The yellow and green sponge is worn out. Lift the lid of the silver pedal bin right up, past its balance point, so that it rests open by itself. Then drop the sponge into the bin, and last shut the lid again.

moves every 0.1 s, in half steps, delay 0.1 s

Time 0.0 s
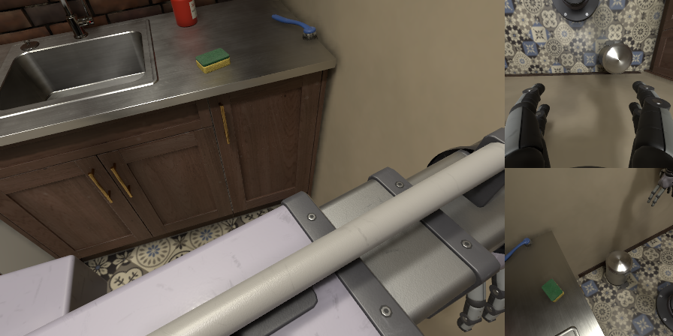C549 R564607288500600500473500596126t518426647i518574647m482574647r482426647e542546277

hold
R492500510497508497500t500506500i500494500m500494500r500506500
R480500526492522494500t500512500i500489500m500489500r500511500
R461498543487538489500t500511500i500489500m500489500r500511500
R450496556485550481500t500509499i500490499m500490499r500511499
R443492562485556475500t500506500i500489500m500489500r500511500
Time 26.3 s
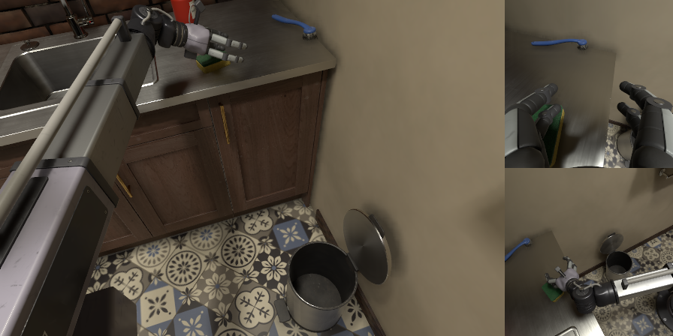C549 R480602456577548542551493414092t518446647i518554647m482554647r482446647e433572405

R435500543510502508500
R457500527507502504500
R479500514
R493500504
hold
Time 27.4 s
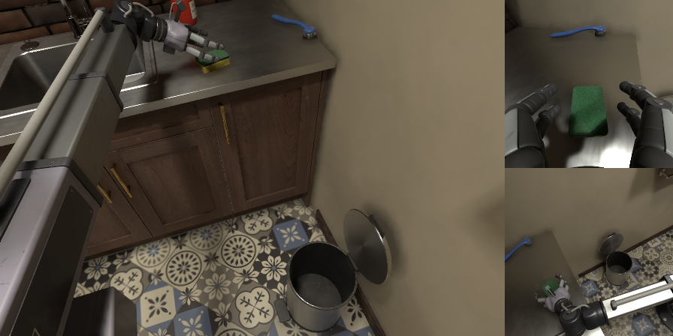C549 R466608466570558542551500414092t518446647i518554647m482554647r482446647e425572416

R506532509490500517500
R514526505491500515500
R515518500494500510500
R510510500496500507500
hold
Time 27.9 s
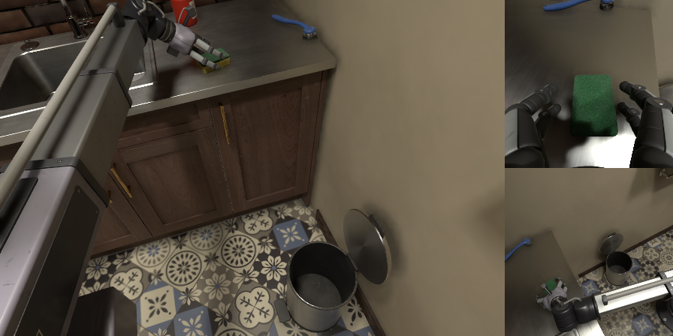C549 R467615468562569537552500414092t518446647i518554647m482554647r482446647e431572420

R500500500500500500500
hold
Rt500510500i500490500m500490500r500508500
Rt500524500i500480500m500480500r500520500
Ri500480500m500480500r500520500
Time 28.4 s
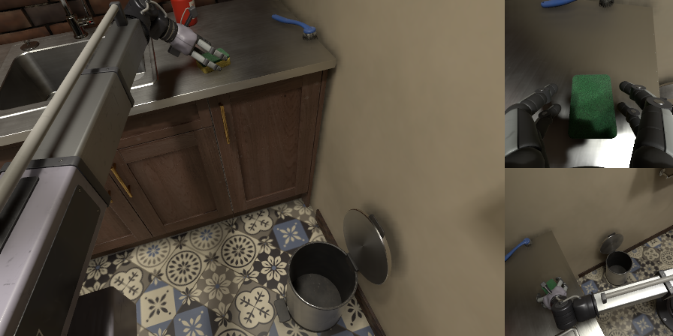C549 R467615467561570537552500414081t518452647i518549647m482549647r482450647e431572420

Rt500514500i500484500m500483500r500517500
Rm500488500r500513500
hold
Rm500492499
Ri500499499
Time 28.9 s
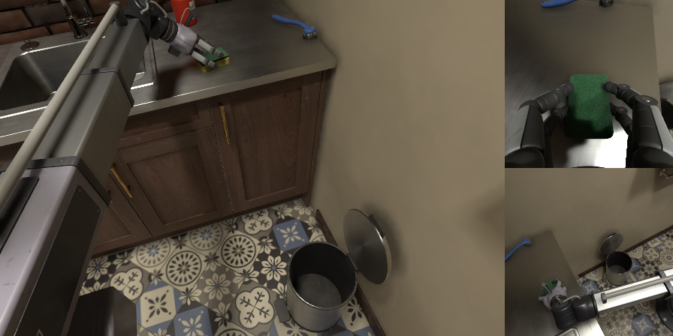C549 R467615467561570537552500414043t518470647i518530647m482533648r482468648e431572420

hold
hold
R499478496509502487500
R500456490516502475500
R503440472518500467500
R516438455516498465500
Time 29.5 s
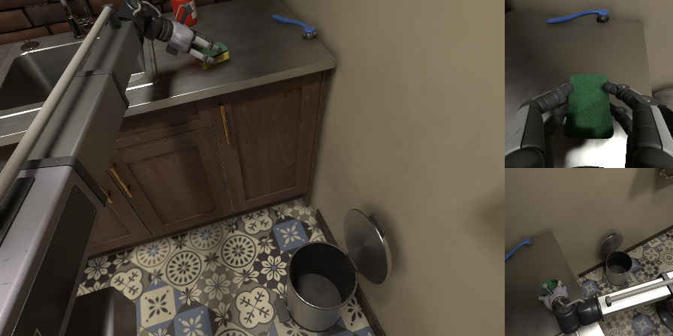C549 R468607465570557542551500414043t518470647i518529646m482532648r482468648e426572414

R543460442501494473500
R570482433484490479500
R590498432472490480500
R597500434466490480500
R601500434464490480500
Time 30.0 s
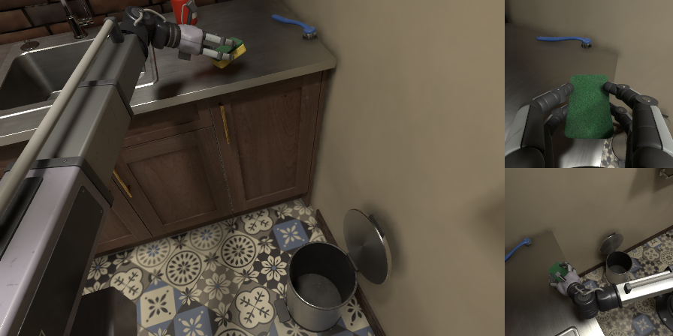C549 R486602448578548541556477420043t518470647i518529646m482532648r482468648e438572398

R599498434462488481500
R601498427460488481500
R600500423458488482500
R597500416459490484500
R591500409457490484500
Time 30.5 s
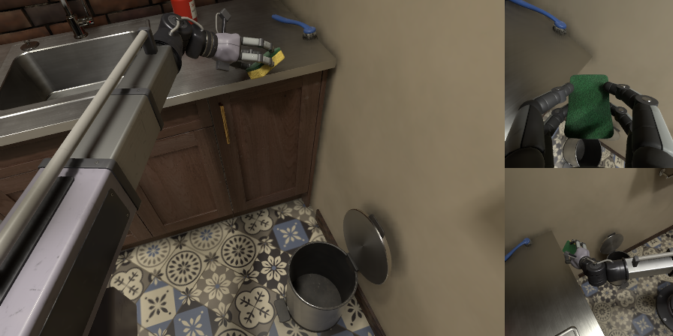C549 R511602429582548532557443441043t518470647i518529646m482532648r482468648e458572384

R587502402455488486500
R580506400454488489500
R578510392452486491500
R572512391453486493500
R567516388453484495500
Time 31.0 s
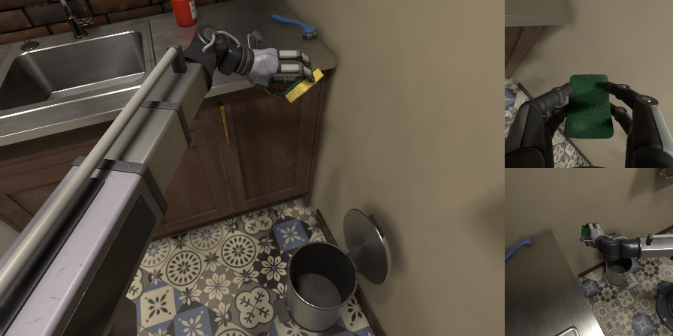C549 R532604401583552521556420477043t518470647i518529646m482532648r482468648e475572364

R560518386452484500500
R553522382451482502500
R548522379450480504500
R541526376450478506500
R533528378453478510500
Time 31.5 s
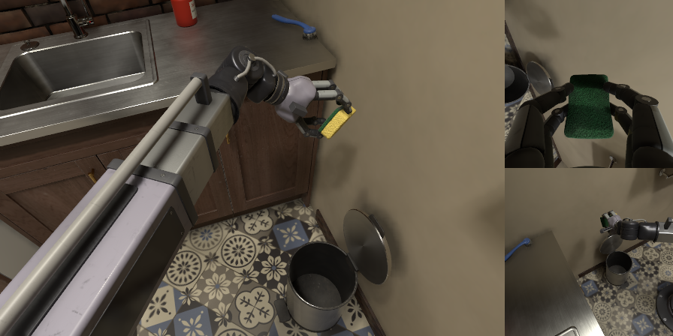C549 R544609373579560512558420517043t518470647i518529646m482532648r482468648e485572345

R523528387457478511500
R515526397462478512500
R508520424471484509500
R504512451481490507500
R502506477491494504500
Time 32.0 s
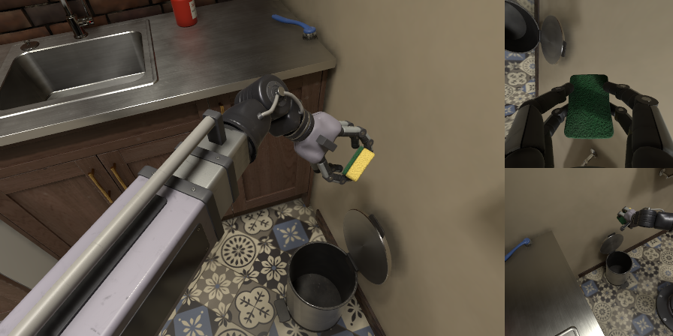C549 R548615347571570504558437552043t518470647i518529646m482532648r482468648e492572322

R502502491
hold
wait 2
R500502500
R500508500e500508502
R500516500e499518502
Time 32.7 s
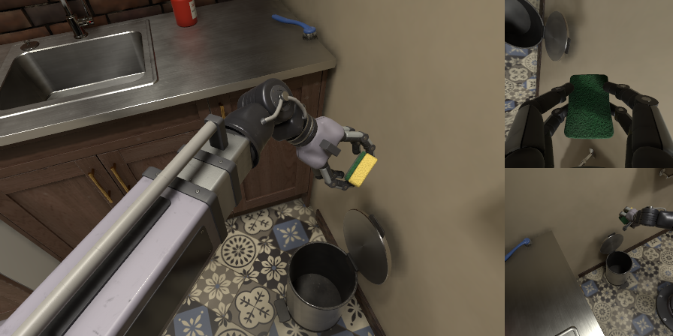C549 R549616346571571504558439553043t518470647i518529646m482532648r482468648e493573321

R500526500e499526502
R500532500e499532502
R500538500e500538502
R500542500e500542502
R500548500e502544501
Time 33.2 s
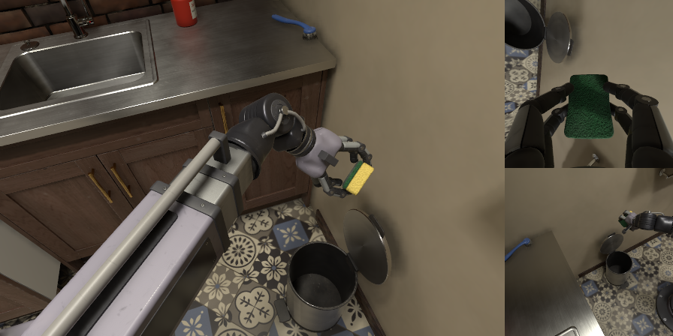C549 R549625346571571504558439553043t518470647i518529646m482532648r482468648e493581321

R500556500e505546503
R500560500e505546503
R500556500500500498500e503546503
R500552500e500546502
R500554500e500546502
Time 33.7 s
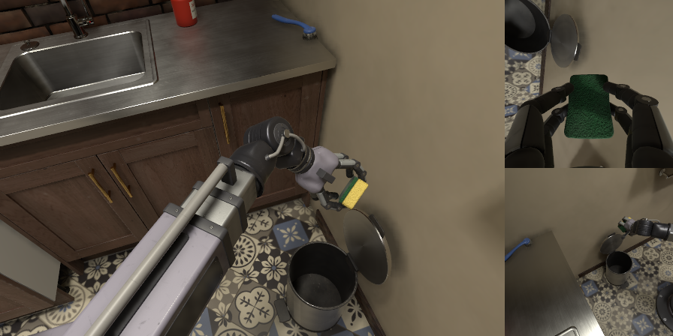C549 R549638346570572504559440553043t518470647i518529646m482532648r482468648e493594321

R500554500e500546502
R500554500e500546502
R500554500e500546502
R500554500e500546502
R500554500e500546502
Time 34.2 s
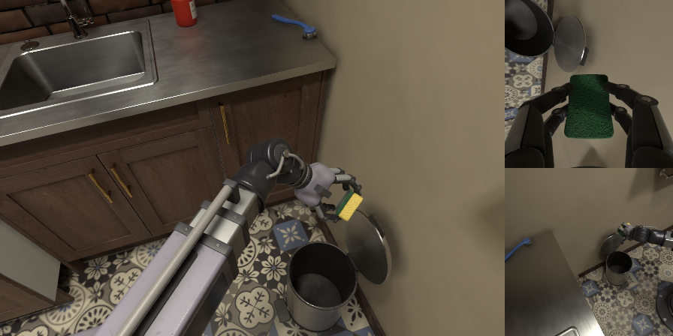C549 R549651346569572504559440553043t518470647i518529646m482532648r482468648e494606321

R500554500e500546502
R500556500e500546502
R500552500e500546500
R500552500e500546500
R500554500e500546502
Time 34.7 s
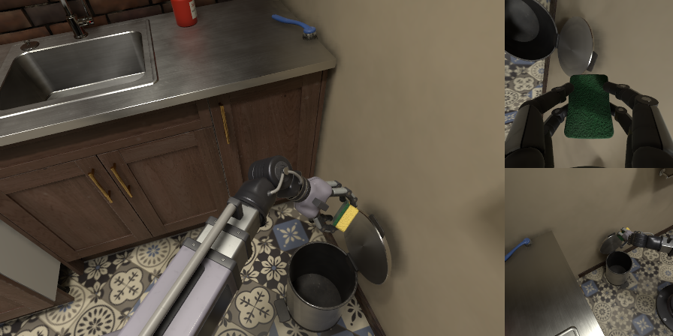C549 R549663346569572504559440553043t518470647i518529646m482532648r482468648e493619321

R500554500e500546502
R500554500e500546502
R500552500e500546502
R500554500e500546500
R498552500e500546502
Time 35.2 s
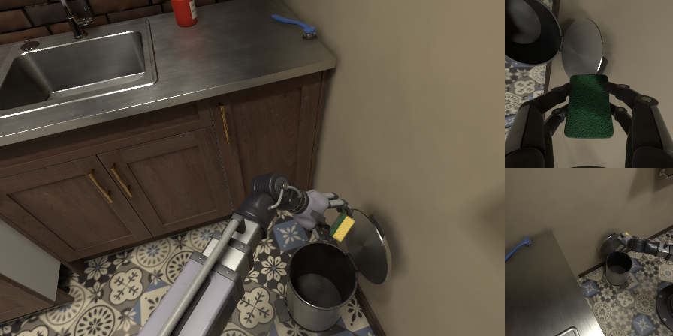C549 R549675346569572504559440553043t518470647i518529646m482532648r482468648e493631321

R500554500e500546502
R500556500e502546501
R500554500e502546501
R500552500e500546500
R500554500e500546500
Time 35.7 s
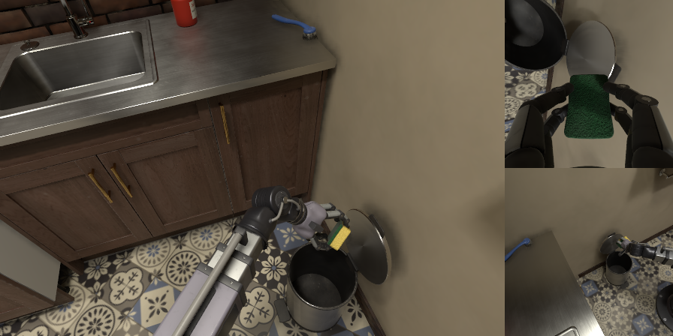C549 R549688346569572504559440553043t518470647i518529646m482532648r482468648e493644321

R500554500e500546502
R500552500e500546502
R500554500e500546502
R500554500e500546502
R500554500e500546502
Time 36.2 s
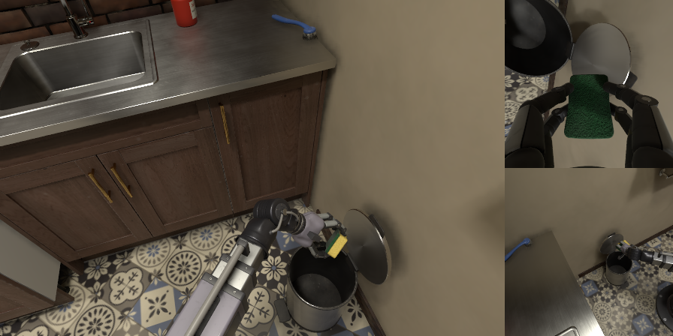C549 R549700346569572504559440553043t518470647i518529646m482532648r482468648e493656321

R500552500e500546500
R500550500e500546500
R500546500e498546500
R500542500e496546501
R500532500e496536501
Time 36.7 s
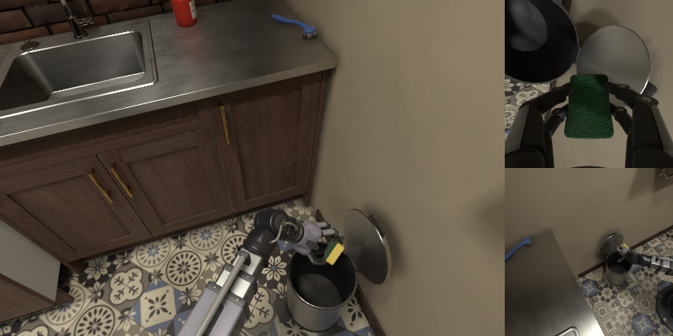C549 R549712346571571504558439553043t518470647i518529646m482532648r482468648e493669321

R500522500e498522500
R500514500e500514500
hold
R500502500
hold
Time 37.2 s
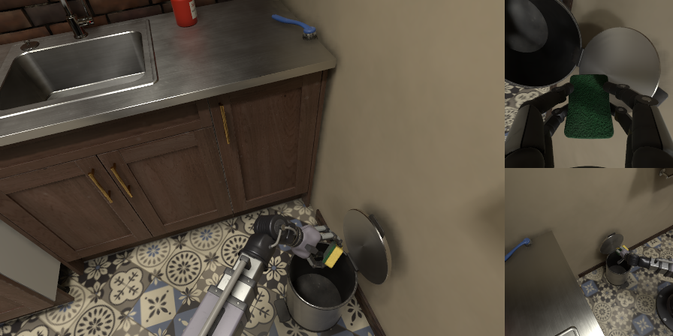C549 R549716346571571504558439553043t518470647i518529646m482532648r482468648e493672321

hold
R500502500
R500508500
R500518500e500518500
R500530500e500530500
R500542500e500540502
R500552500e502546501
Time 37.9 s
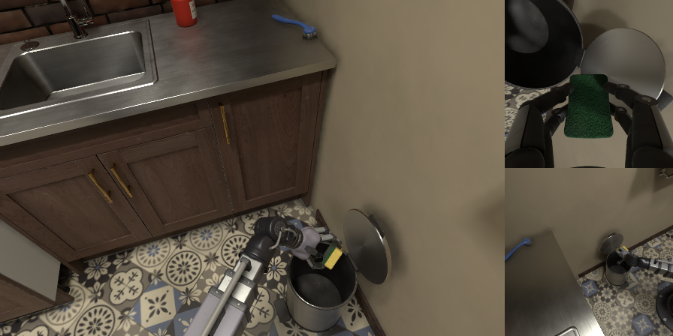C549 R549720346571571504558439553043t518470647i518529646m482532648r482468648e493678321

R500562500e507548502
R500558500e504546501
R500556500e502546501
R500552500e500546500
R500554500e500546502
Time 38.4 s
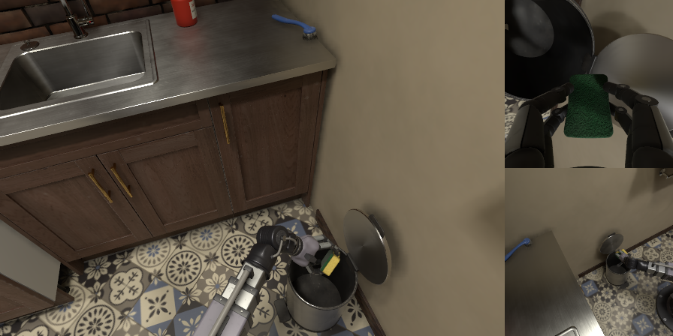C549 R549733346569572504559440553043t518470647i518529646m482532648r482468648e493690321

R500554500e500546502
R500556500e500546502
R500552500e500546502
R500552500e500546500
R498554500e500546500
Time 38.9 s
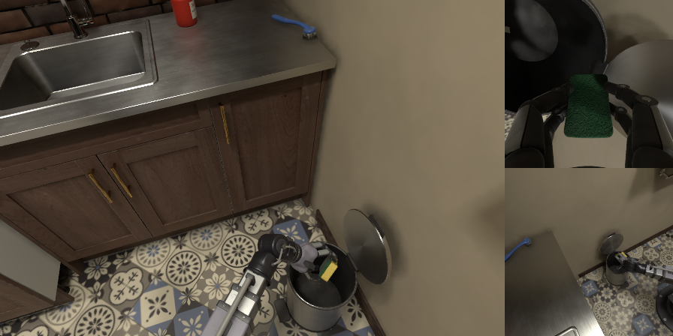C549 R549746346569572504559440553043t518470647i518529646m482532648r482468648e493703321

R500554500e500546502
R500552500e500546502
R500550500e498546500
R500542500e494546500
R500530500e496534501
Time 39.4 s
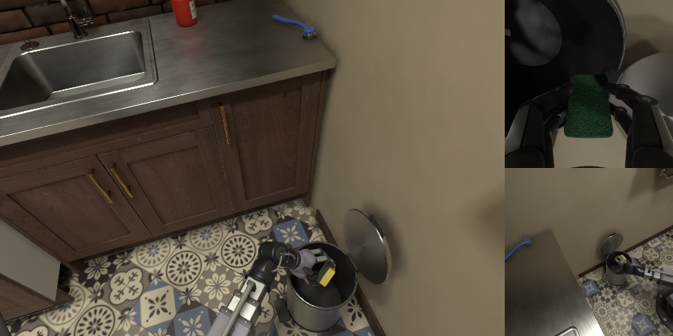C549 R549758346570571504559439553043t518470647i518529646m482532648r482468648e493715321

hold
hold
hold
hold
Rt500493500i500507500m500507499r500493499
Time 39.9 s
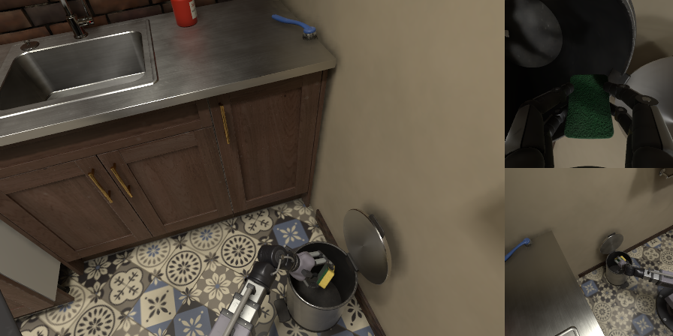C549 R549761346571571504558439553043t518470647i518529646m482532648r482468648e493717321

Rt500479500i500519501m500517500r500483500
Ri500519500m500517499r500483499
Ri500515500r500488499
hold
hold
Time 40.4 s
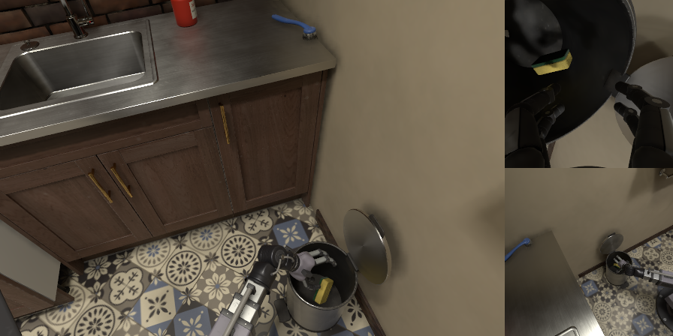C549 R549761346571571504558439553084t518450647i518550647m482550647r482450647e493717321

hold
hold
hold
hold
hold
R505488503487502491500
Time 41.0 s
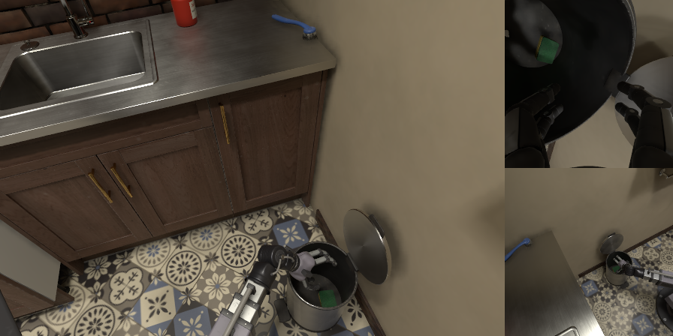C549 R549761346571571504558439553085t518450647i518550647m482551647r482449646e493717321

R508472506472504480500
R508452515458506471500
R504438524449506468500
R500424539444508465500
R498416556444508465500
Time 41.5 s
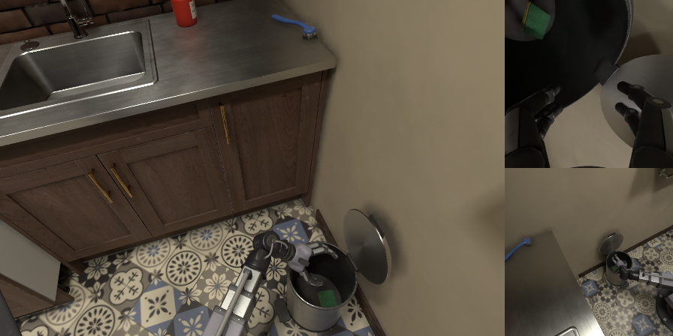C549 R550750349583553481549448570085t518450647i518551647m482551647r482449646e488717340

R501412578447506468500
R507418595451502471500
R519432609459500477500
R532450612467500485500
R558474591480498493500
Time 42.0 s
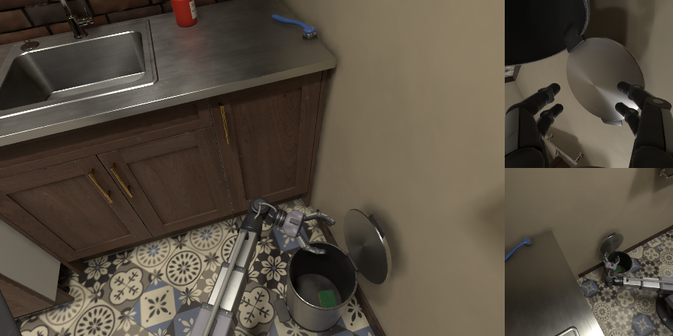C549 R553729371591519463541471586085t518450647i518551647m482551647r482449646e490717373

R576492557490498500500
R581504517
R569510487501500504500
R550512463503500505500
R528510454
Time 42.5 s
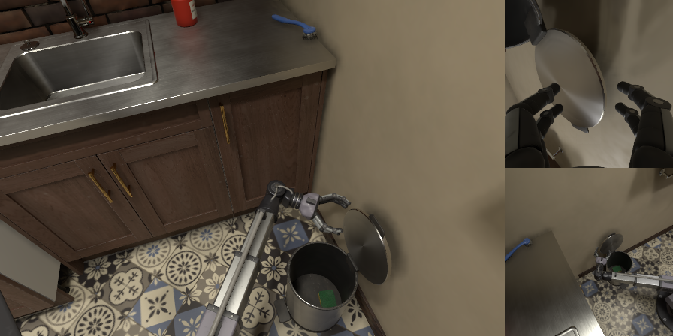C549 R571728378591518462542477588085t518450647i518551647m482551647r482449646e506717378

R499504453
R472500462
R449500468
R434500473m500497500
R429498479507500496500i500497500m500497500
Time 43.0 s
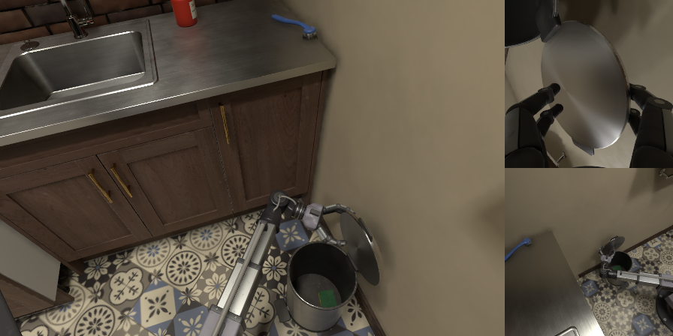C549 R566729368591519463541476588088t518450647i518554646m482552646r482449646e498717368

R432494482516498492500i500495500m500499500
R445486485525498484500i500495500
R460478487532498478500
R468476487537498474500i500499500
R465480484539496476500i500501500
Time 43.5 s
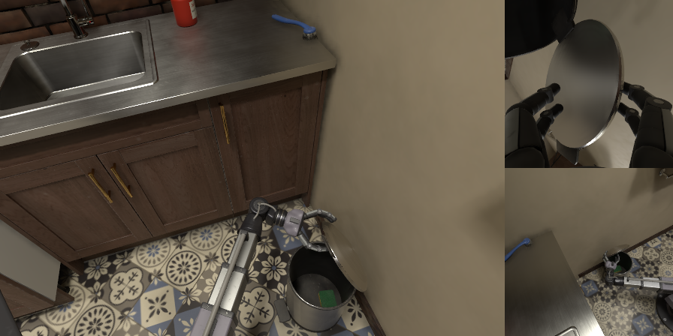C549 R551726364593514467535455582084t518450647i518549646m482551646r482449646e484717360

R455486476540494480500
R446490464543494483500
R443492452546494484500
R439494445546494486500
R442498440545492489500
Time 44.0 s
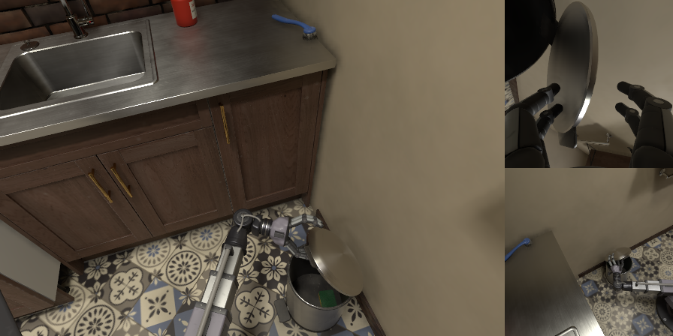C549 R538722356597508476521422559085t518450647i518550646m482551646r482449646e470717345

R444502442545492491500
R446510439545492497500
R449520443544492503500
R459532452542494510500
R469538467541496515500
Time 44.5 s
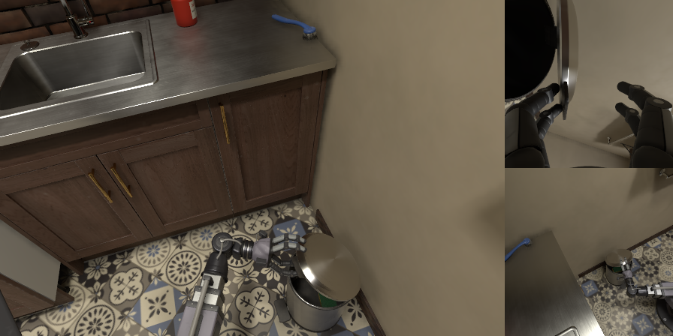C549 R524725342598513487516404525085t518449647i518550646m482551646r482449646e458717324

R482544476535506518500
R489550480530512521500
R494558483523516527500
R494562483516514531500
R499560488510508531500
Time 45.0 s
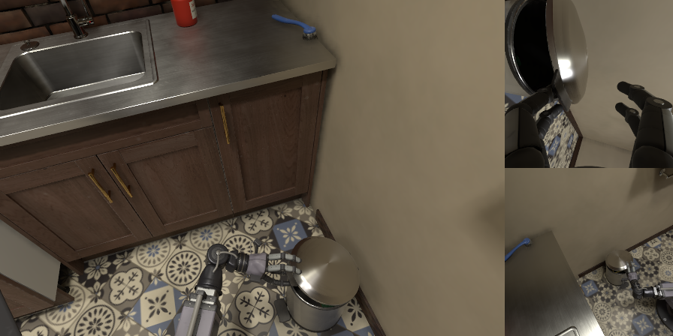C549 R520738336593534486534406496085t518449647i518550646m482551646r482449646e458717320

R502554491505504528500
R503544495504502524500t501500499
R503536497503500520500
R504528499502500516500
R504524499501500514500t500501500
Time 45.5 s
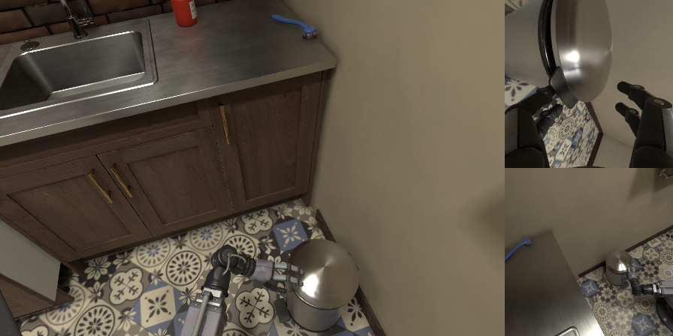C549 R520750334583554486553416491086t519448646i518550646m482551646r482449646e463717319

R504518499502498510500
R504514499502498508500
R502510500501498506500t500502500
R502510501500498506500t499502501
R504508499
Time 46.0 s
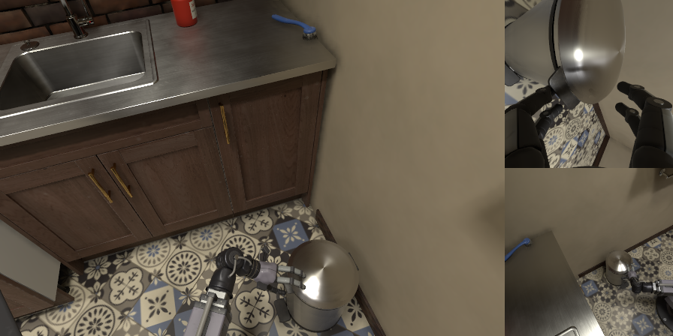C549 R520754334579560487560420490086t519448646i518550646m482551646r482449646e465717318

R504508499501500504500t500502501
R502508500501500506500
R502510500501500506500t500502500
R502508500t500500499
R502508500501500504500
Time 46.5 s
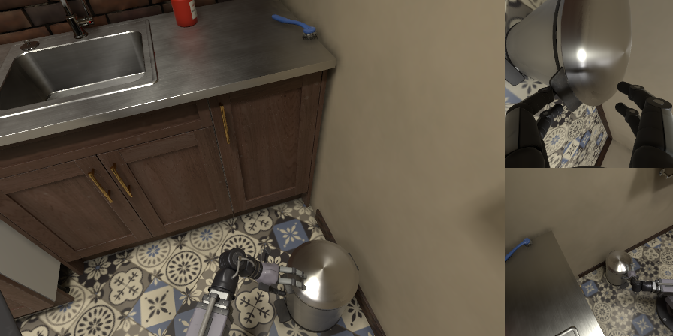C549 R521756334576564488563423490084t519450647i518550646m482551646r482449646e467717317

Rt500498500
hold
hold
R479502499500504502500t500495500i500506500m500505500r500495500
R458506496499508504500t500490500i500511500m500511500r500490500
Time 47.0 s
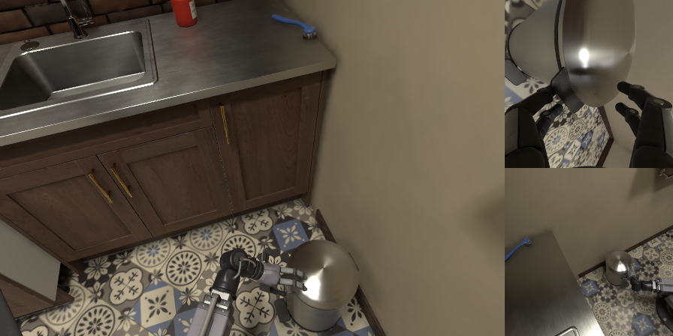C549 R521757334575565488564424490086t518449647i518551646m482551646r482449646e467717317

R442504498499510504500t500490500i500511500r500490500
R438500499500510502500
R431496503500506498500
R424490509497502495500
R424486517498496490500m500501500
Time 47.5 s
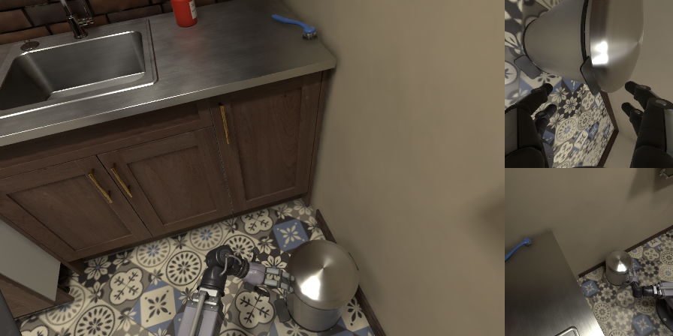C549 R505757334574566483564424486108t518438647i518562647m482561646r482439647e453717320

R429480520499492486500
R447480517499490488500
R465484515500492490500
R484492510499496494500
R495498503
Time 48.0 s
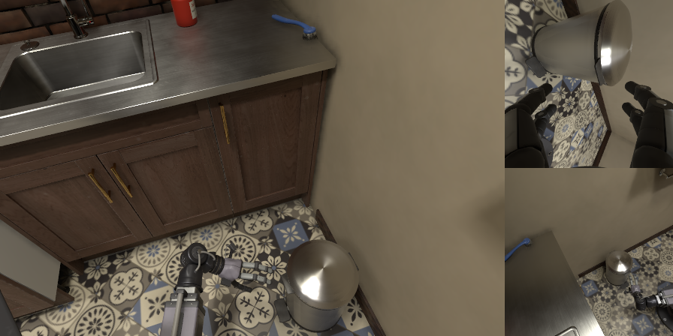C549 R491753339581558487557418491108t518438647i518562647m482562646r482439647e441717322

hold
hold
hold
R500500500
hold
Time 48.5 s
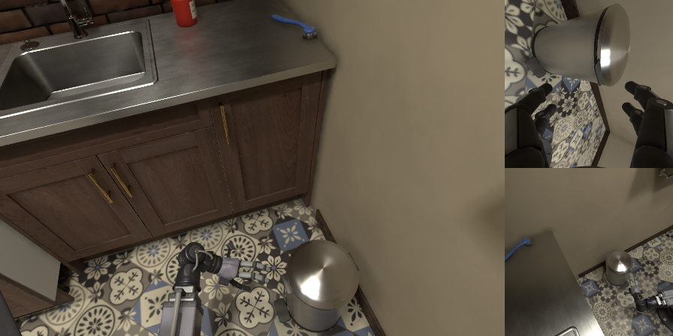C549 R491752339581558487557418491108t518438647i518562647m482562646r482439647e440717322

hold
hold
hold
hold
hold
